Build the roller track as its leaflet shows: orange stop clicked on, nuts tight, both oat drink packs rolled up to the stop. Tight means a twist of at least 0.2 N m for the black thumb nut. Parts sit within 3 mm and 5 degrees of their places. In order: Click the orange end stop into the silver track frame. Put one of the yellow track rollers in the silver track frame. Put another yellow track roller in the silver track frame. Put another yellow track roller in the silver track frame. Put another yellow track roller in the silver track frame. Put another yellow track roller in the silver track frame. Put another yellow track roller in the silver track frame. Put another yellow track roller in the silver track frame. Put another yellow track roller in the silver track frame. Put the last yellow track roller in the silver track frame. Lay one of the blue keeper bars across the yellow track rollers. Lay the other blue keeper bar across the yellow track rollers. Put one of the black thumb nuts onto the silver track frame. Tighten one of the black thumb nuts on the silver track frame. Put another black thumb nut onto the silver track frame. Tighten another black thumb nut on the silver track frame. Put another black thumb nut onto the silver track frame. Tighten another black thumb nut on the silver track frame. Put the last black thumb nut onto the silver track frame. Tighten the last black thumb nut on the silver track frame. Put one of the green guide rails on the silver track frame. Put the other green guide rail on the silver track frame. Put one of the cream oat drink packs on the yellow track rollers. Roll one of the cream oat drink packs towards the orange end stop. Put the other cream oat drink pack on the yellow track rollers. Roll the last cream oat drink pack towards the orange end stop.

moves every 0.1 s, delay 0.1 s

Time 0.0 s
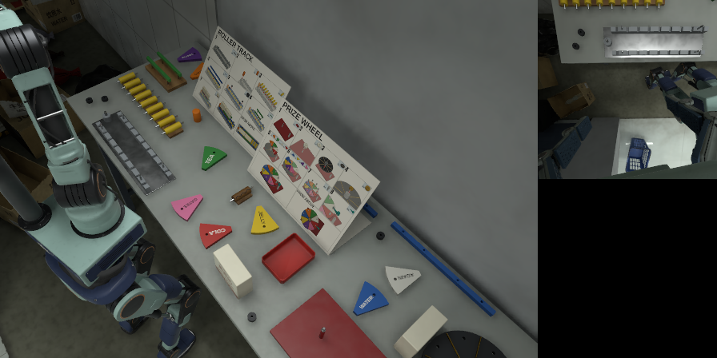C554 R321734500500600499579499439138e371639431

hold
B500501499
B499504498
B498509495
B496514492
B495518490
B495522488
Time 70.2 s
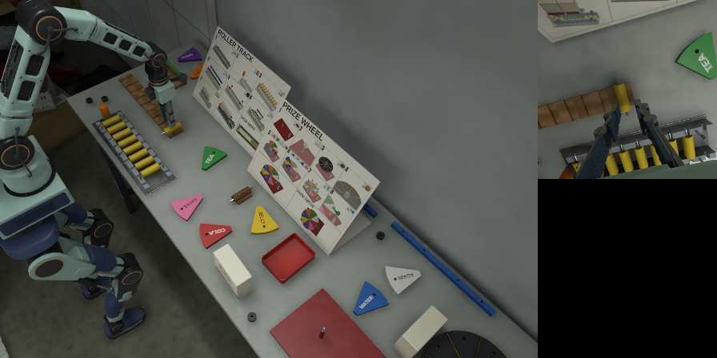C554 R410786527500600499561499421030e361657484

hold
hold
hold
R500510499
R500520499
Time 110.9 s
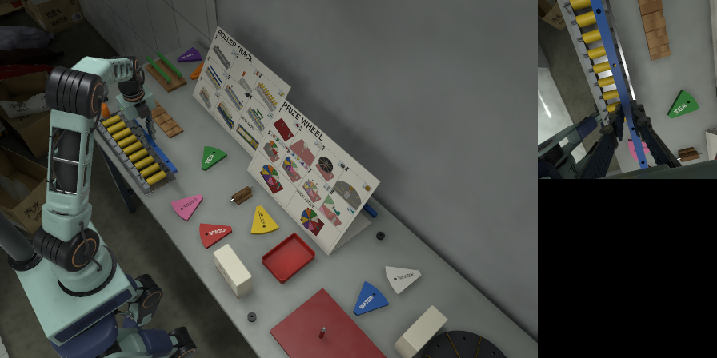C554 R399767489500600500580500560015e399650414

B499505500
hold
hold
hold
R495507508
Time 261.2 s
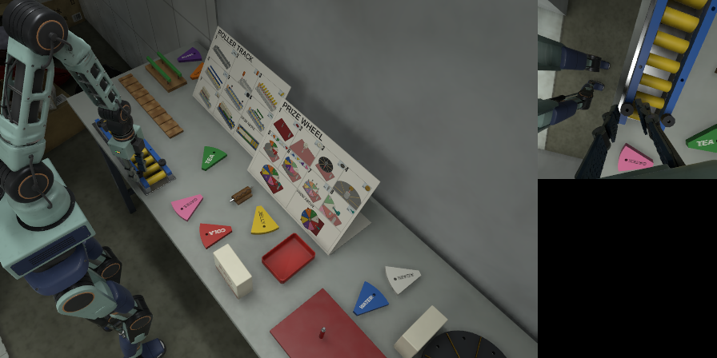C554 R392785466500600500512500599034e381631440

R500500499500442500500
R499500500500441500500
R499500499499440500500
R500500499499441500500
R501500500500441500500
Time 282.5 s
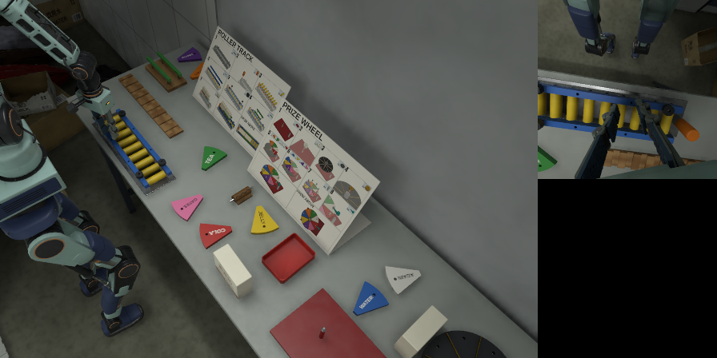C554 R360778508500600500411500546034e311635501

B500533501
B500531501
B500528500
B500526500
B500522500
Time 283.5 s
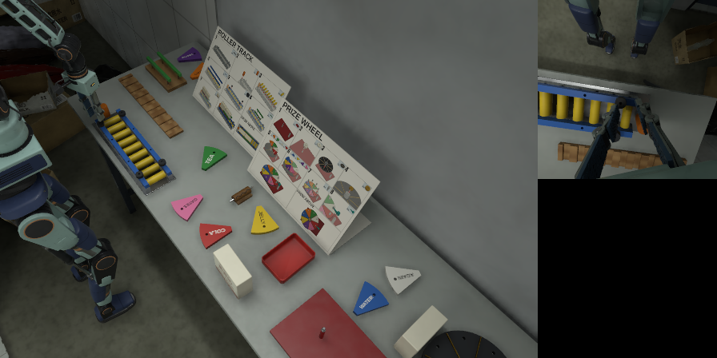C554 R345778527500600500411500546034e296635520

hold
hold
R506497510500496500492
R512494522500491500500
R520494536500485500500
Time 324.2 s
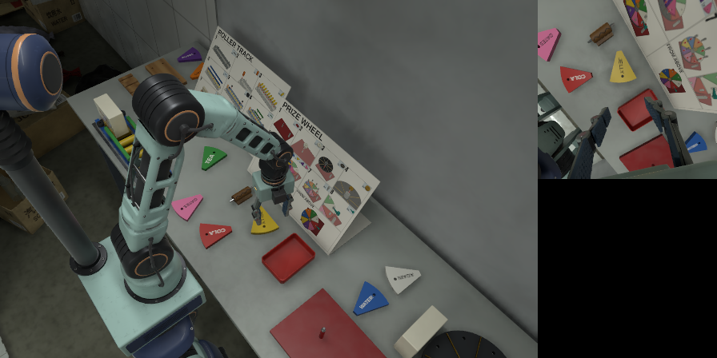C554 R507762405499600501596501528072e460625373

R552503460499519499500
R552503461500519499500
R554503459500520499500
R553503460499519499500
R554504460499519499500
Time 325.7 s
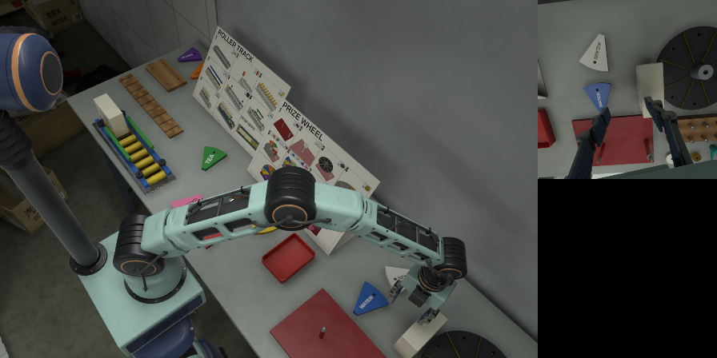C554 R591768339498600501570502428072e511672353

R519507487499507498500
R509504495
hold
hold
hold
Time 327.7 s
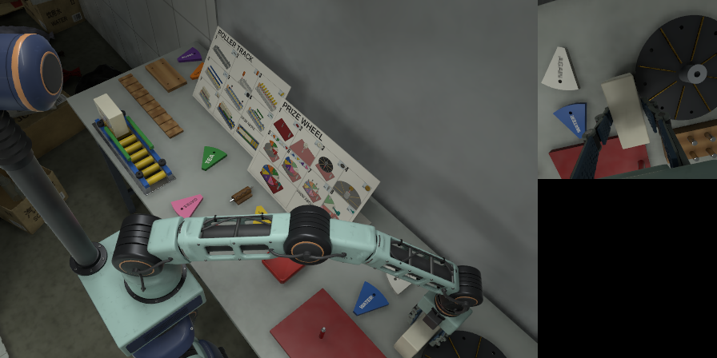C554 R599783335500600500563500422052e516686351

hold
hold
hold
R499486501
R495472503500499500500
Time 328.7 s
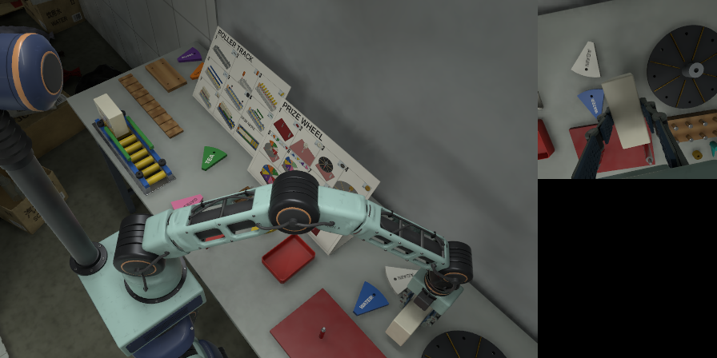C554 R586764344501600500570499429051e503656360

R452479533500490501500
R450488534500490502500
R449494535500489502500
R449498535500489501500
R449498536500489501500
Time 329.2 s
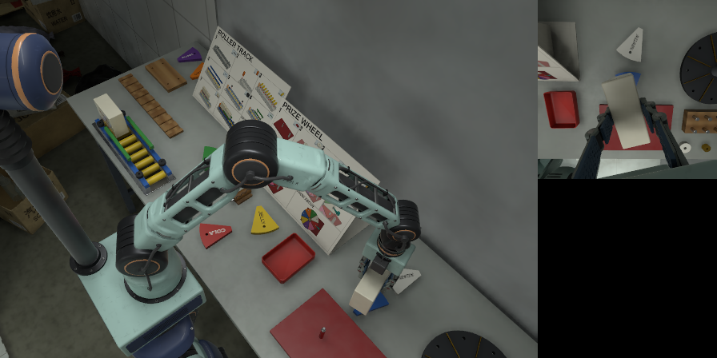C554 R560757363501600500583499444051e483637367

R448498535500489501500
R449498535501489501500
R449498535501489501500
R450497534500489501500
R449498536500489501500
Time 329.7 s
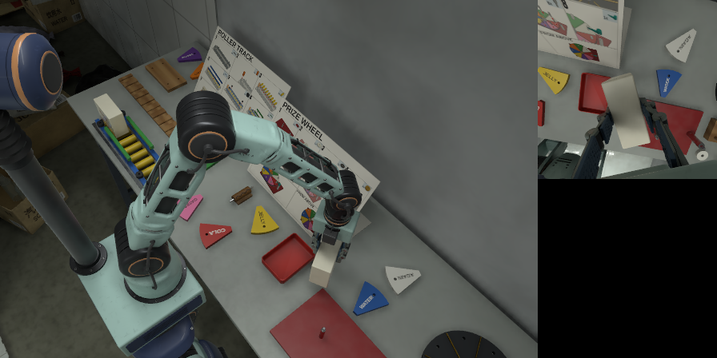C554 R532757382501600501593499463051e465627370

R450498535500490501500
R449498535500489501500
R450498534500489501500
R449498534500489501500
R449498535500489501500
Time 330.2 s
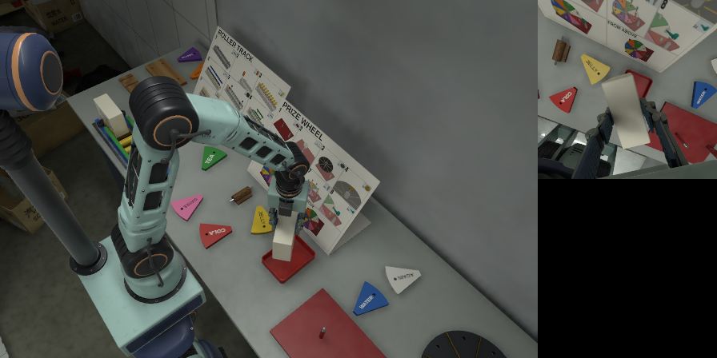C554 R505757402501600500598499482051e451622371

R450498534501490501500
R450498534501490501500
R450498535500489501500
R450498536500489501500
R450498536500489500500
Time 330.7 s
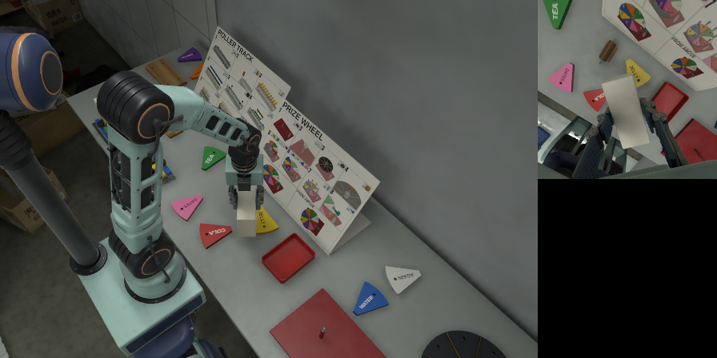C554 R478757421500600500600500503051e442621373

R450498535501489500500
R449498535501489501500
R449498536500489501500
R449497536500489501500
R449497537501489501500
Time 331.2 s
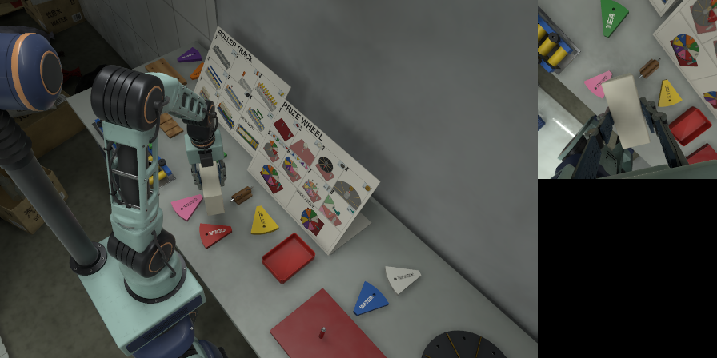C554 R450757440501600499597499523051e439622382

R451498535501490501500
R450498536501489501500e491510527
R449498536501489501500
R450497535501489500500
R451497534501489500500
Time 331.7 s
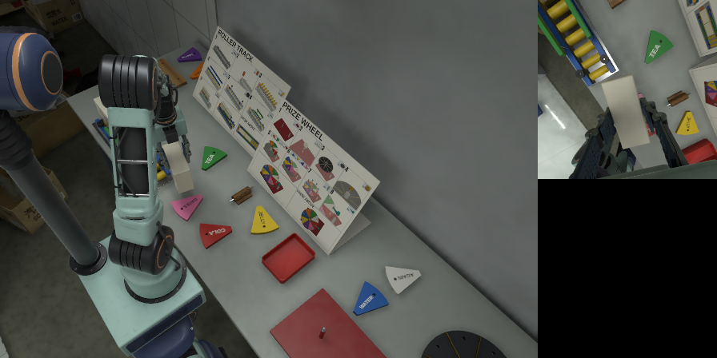C554 R423757460500600500591500542051e435628397

R450498535501490501500
R451498534501490501500
R457499530501491501500
R466507523501493501500
R479517515501495501500
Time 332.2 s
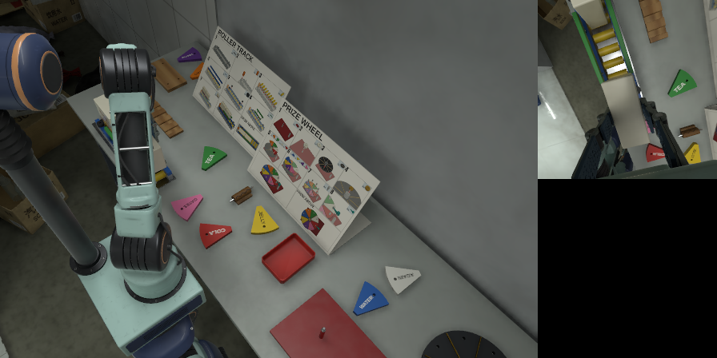C554 R398757477500600500581500558051e428637413

R492523506
R499522502
R501514499
hold
hold
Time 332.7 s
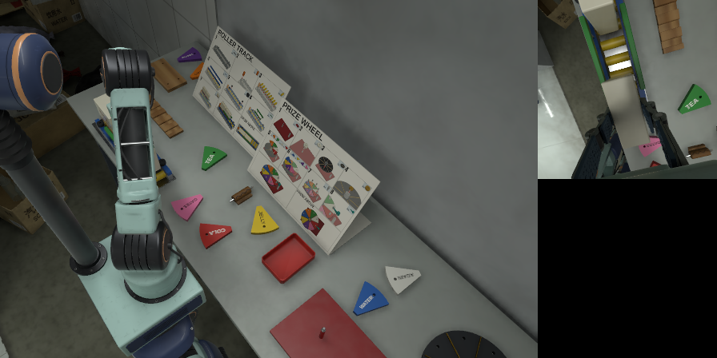C554 R394768480499600500580500561051e426642418

hold
hold
hold
R501505500
R501512500
R501513500
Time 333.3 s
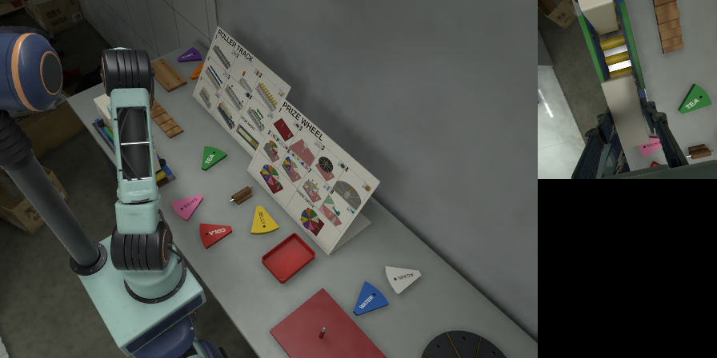C554 R394770480499600500580500561051e426643420

R501509500
hold
hold
R500495500
R500490500
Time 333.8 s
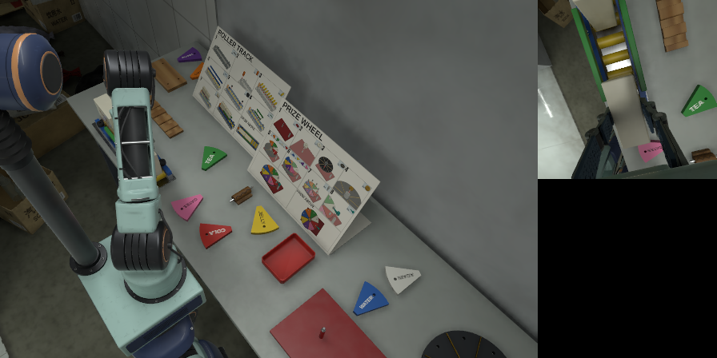C554 R395773480500600500580500561051e426644421

R500485500
R500486500
R500491500
hold
hold
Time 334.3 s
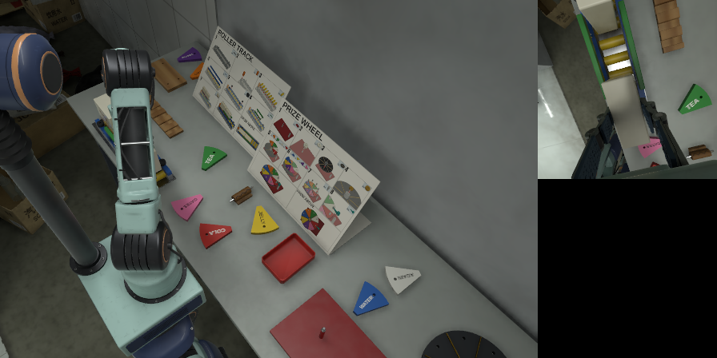C554 R395768480500600500580500561051e427642419

R500504499
R500510499501500500500
R500511500
R500507500
hold
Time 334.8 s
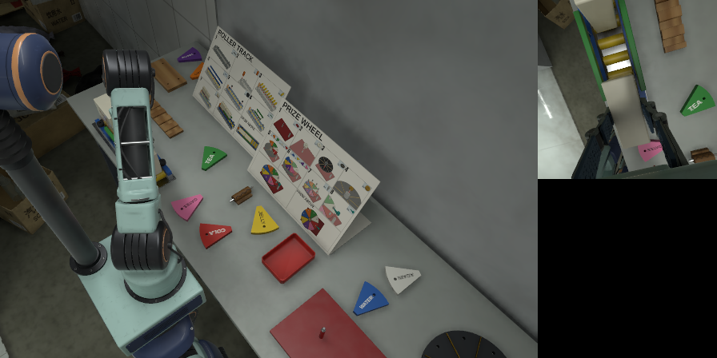C554 R394773480500600501580500561051e426644421

hold
hold
hold
R500494500
R500489500
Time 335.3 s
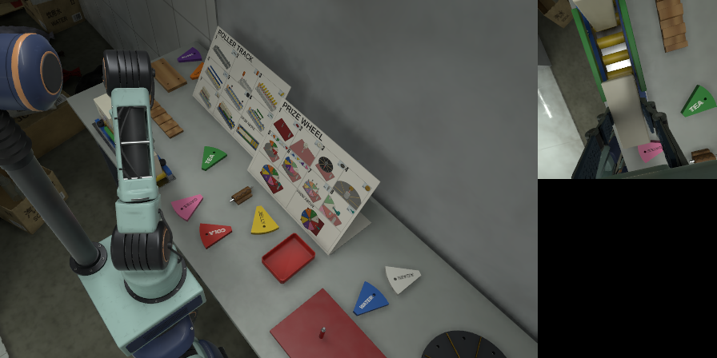C554 R395773480500600501579500561051e426644420

R500486500
R500487499
R500491500
hold
hold
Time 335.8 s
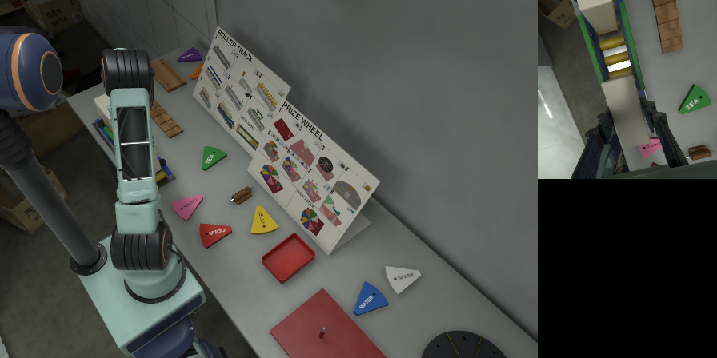C554 R395768480500600501580500561051e427642418

R500505500
R501510500
R501511500
R500507500
hold
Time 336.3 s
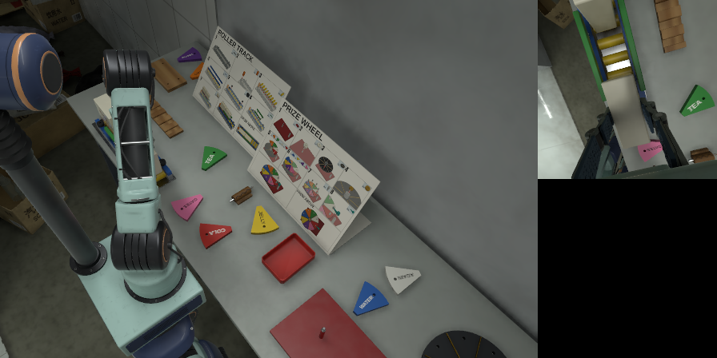C554 R395773480500600501580500561051e426644421

hold
hold
hold
R500494499
R500489499
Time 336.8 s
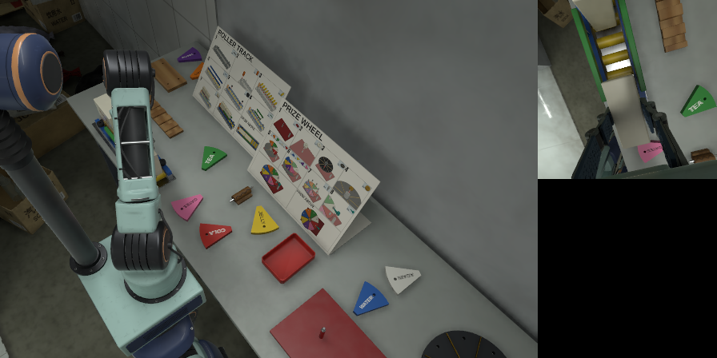C554 R395773480500600501579500561051e426644420

R500486500
R500487500
R500491501
hold
hold
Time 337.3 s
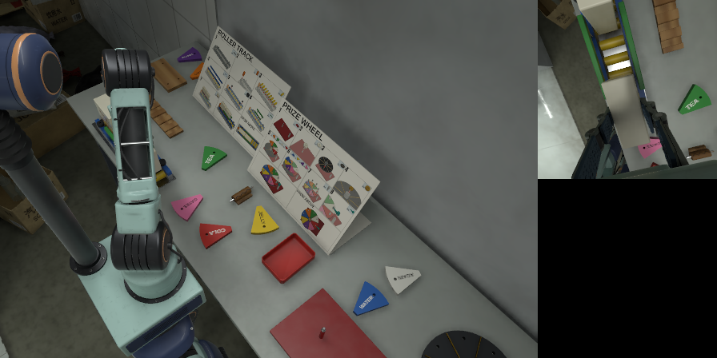C554 R395768480500600501580500561051e427642418

R500505500
R500510500
R500511499
R500506500
R500503499
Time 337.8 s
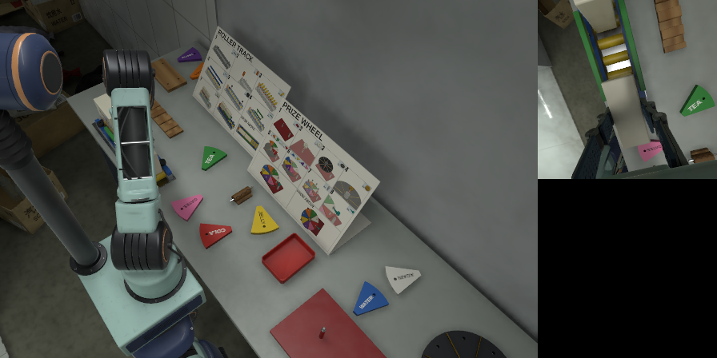C554 R395773480500600501580500561051e426644421

hold
hold
R500494500
R500489500
R500486500
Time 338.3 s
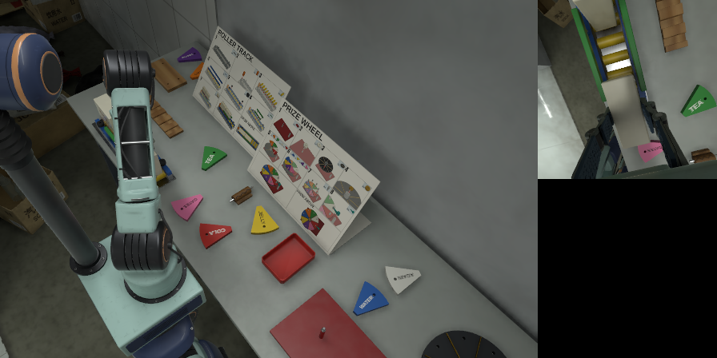C554 R395772480500600501580500561051e426643420

R500487499
R500491500
hold
hold
hold
R500505500
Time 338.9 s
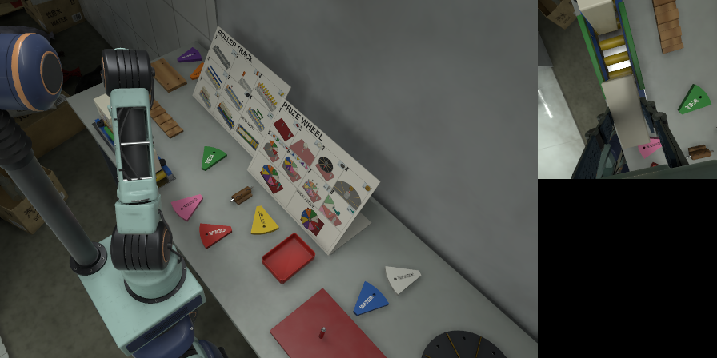C554 R395768480500600501580500561051e427642418

R500511500
R500512500
R500507500
R500503499
hold
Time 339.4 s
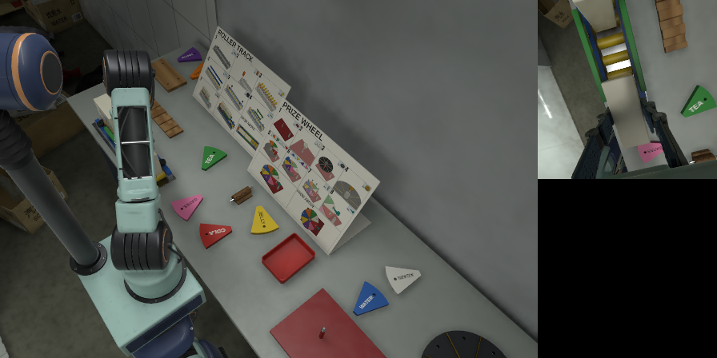C554 R395773480500600501580500561051e426644421

hold
R500503499500500500515
hold
hold
hold
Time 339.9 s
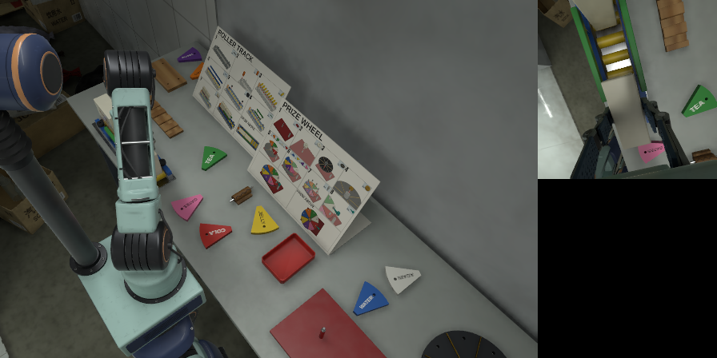C554 R395774480500600500580500561067e426645421

hold
hold
R508498491
R516497482
R521495474
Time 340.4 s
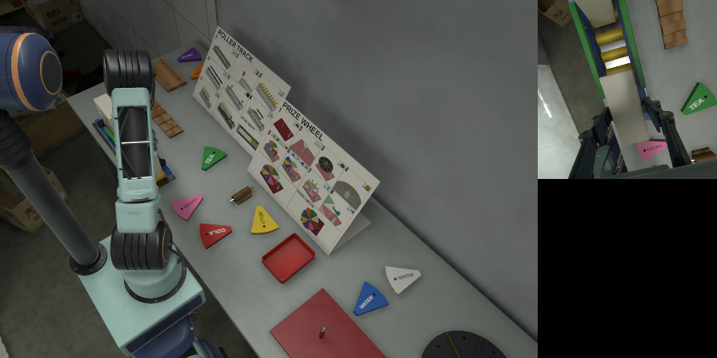C554 R398773476500600501580500561066e428642418

R523495472
R521496474
R517497479
R509498489499500499500
hold
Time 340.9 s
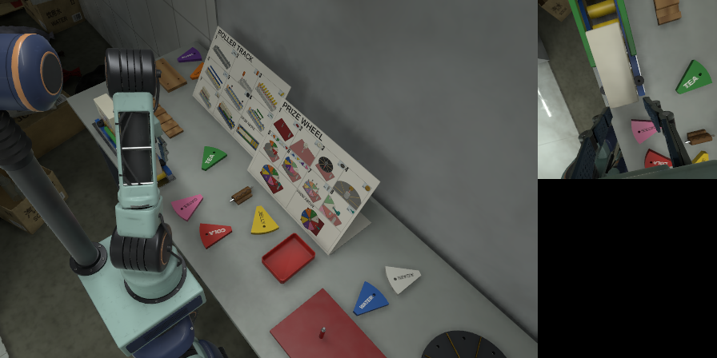C554 R407771464500600501580500561066e432635410

R500500500
R500501500499500500460
R500500500500500500460
R500500500500500500460
R500500500500500500460
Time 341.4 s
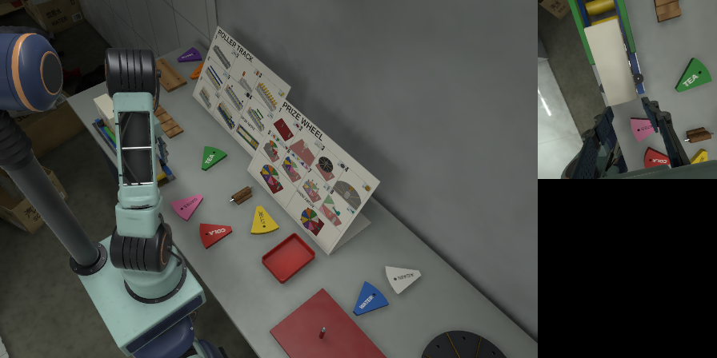C554 R407771464500600500579500561049e432635410

hold
hold
hold
hold
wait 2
R493500509
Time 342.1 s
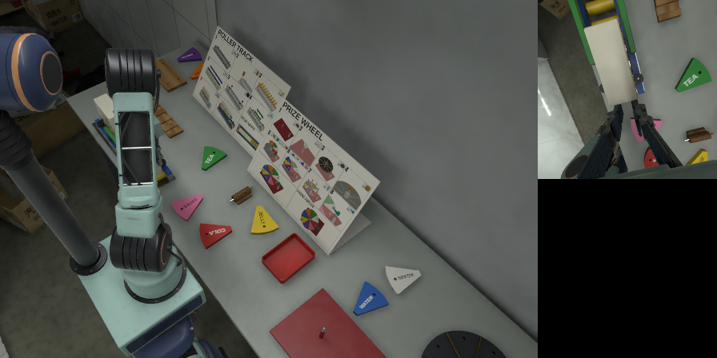C554 R407771464500600500580500561021e432635410

R486500518
R481500524
R479500526
R479500526
R480500525
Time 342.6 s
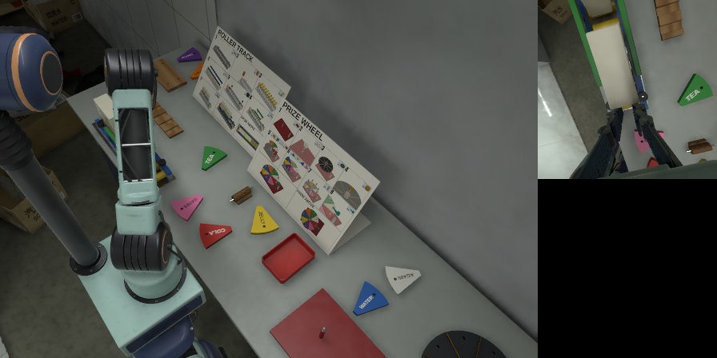C554 R398771476500600500580500561021e428642418

R482500523
R486500519
R490500513
R493500508
R497500504
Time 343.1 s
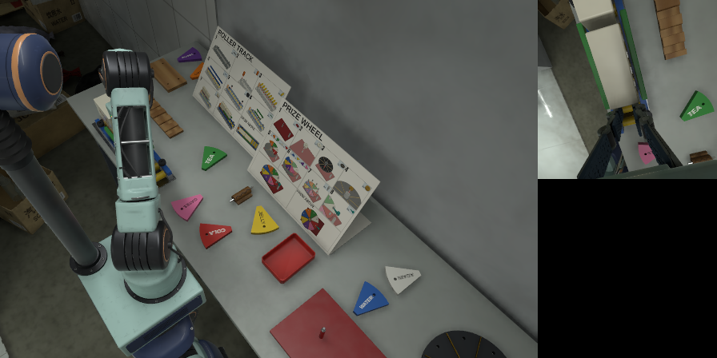C554 R391771485500600500580500561021e424647423

hold
hold
hold
R499500501
R498500503
R497500504
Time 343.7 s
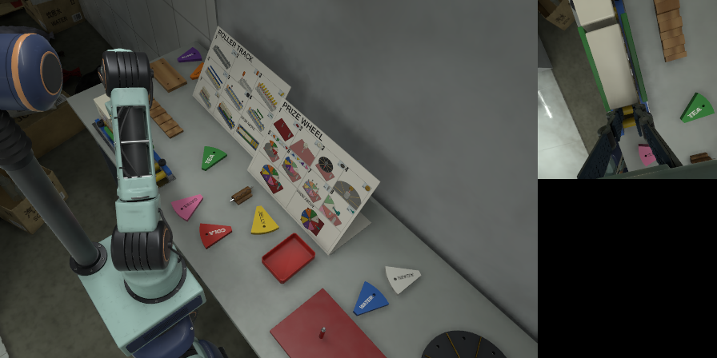C554 R391771486500600500580500561021e424647424

R497501503
R498501502
hold
hold
R503494497
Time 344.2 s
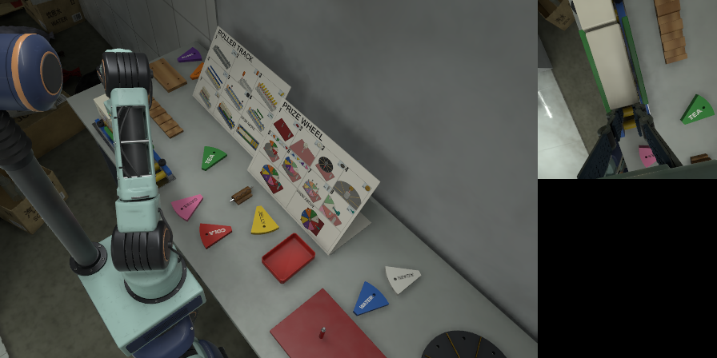C554 R390771487500600500579500561021e424648424

R506486492
R509476488
R510467486
R511462486
R511461486499500500540
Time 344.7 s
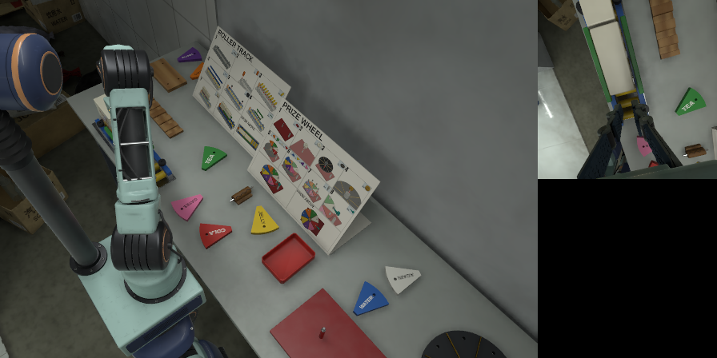C554 R394759482500600501580500561021e427638414

R510467488499500500540
R507477491499500500540
R504489495499500500540
R501496499500500500539
hold
